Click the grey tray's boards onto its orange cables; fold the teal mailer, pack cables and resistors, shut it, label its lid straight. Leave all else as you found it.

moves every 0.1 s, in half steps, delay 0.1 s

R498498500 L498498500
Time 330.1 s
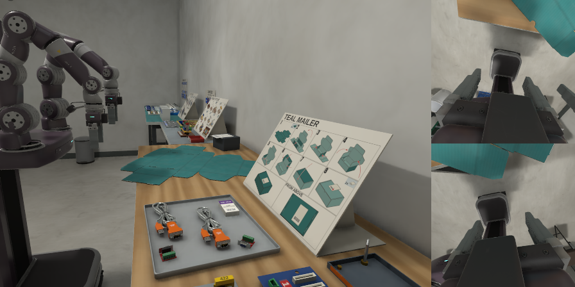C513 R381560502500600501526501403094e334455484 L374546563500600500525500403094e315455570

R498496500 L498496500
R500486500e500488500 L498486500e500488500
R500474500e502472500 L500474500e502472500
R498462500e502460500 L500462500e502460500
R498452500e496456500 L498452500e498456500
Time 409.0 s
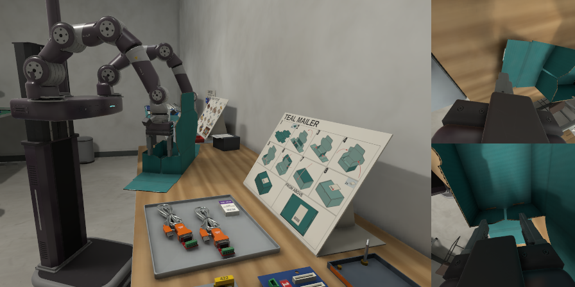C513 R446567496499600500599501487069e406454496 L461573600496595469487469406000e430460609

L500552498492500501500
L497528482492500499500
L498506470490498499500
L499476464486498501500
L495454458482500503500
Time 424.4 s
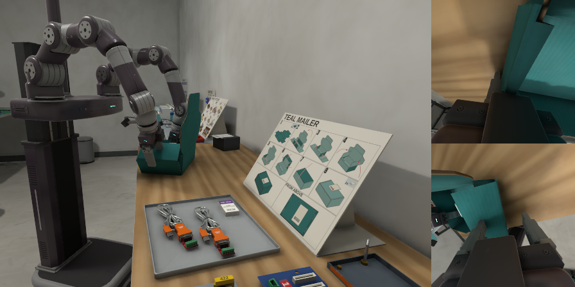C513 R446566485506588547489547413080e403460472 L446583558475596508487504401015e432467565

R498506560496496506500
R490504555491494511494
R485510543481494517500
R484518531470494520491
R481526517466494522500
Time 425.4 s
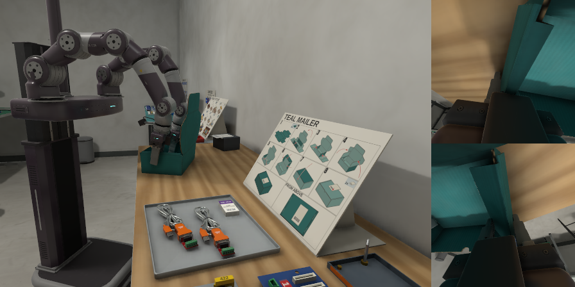C513 R440576501477597511487508401041e412465495 L446583558475596508487504401015e432467565

R485524479483500509491
R490514473488500503482
R491508479
R495502488496500502500
hold
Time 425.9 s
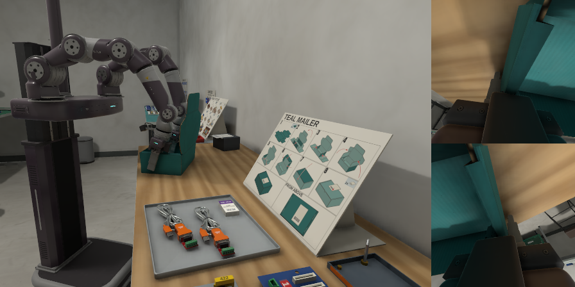C513 R437582497471596498487494401021e413471498 L446583558475596508486505401015e431467564

R498498496498500500488
hold
R498500496
R498504496
R498508496
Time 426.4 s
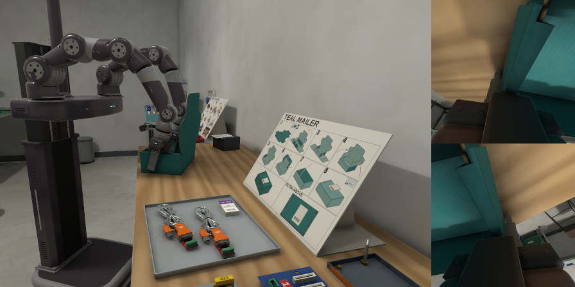C513 R437582497471596499487495401015e413471497 L446583558475596508486505401015e432467564

R498512498498500502508
R498518498500500502500
R498522498
R496524498
R496526498
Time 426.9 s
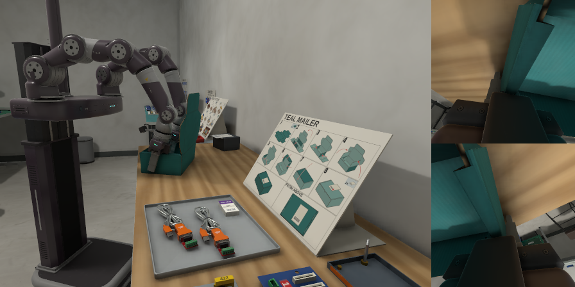C513 R437583497472596499487496401015e414472497 L446583558475596508486505401015e432467564

R494528498
R492528499
hold
hold
R490522499499502510500
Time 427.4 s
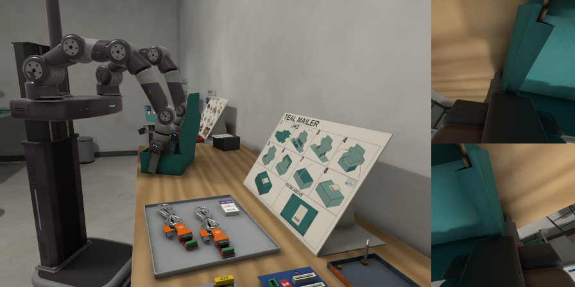C513 R438585497475597499488496401015e414472497 L446583558474596508486505401015e432467564

hold
hold
hold
R490512499499502512510 L492504503504498506510
R490498499499502512519 L492494501504498506519
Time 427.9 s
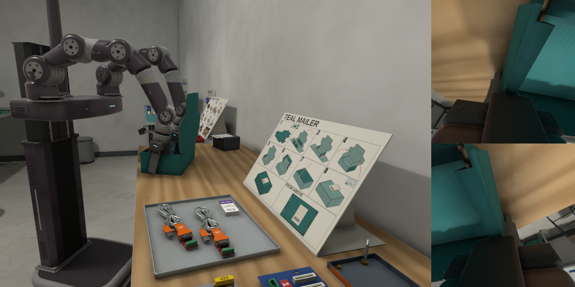C513 R438585497475597499488495401015e414472497 L446583558474596508486505401015e432467564

R490472499 L492470501
R492444499502500506500 L496446500500500502500
R498422500503500492500 L500430500497502492500
R502412498504500478507 L504424500493502481506
R503408488504496472500 L508418503490500471500
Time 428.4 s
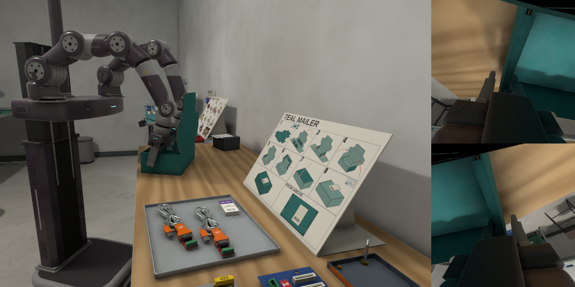C513 R438575497474597499487496401034e411463497 L446574558475596508487504401034e428458566

R498414472504488472508 L511414511490502471504
R483442437503474480500 L512418535493506479500
R467476405503462492507 L510430557497510488504
R460496389502456498500 L509436569499512492500
R456502385502454500508 L509440571500512494500
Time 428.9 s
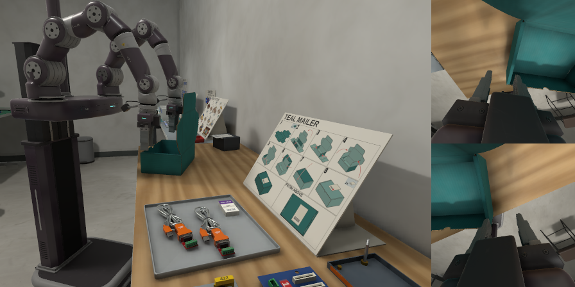C513 R435558484495600501505501400056e398444489 L448553565496600500483500401048e416437575

R454504384502452500500 L507448565500510496500
R454508384502452498500 L504458552500508498500
R456514387500454498500 L502476528502504498500
R456520385498454498500 L499494510502502500503
R456528385498454498500
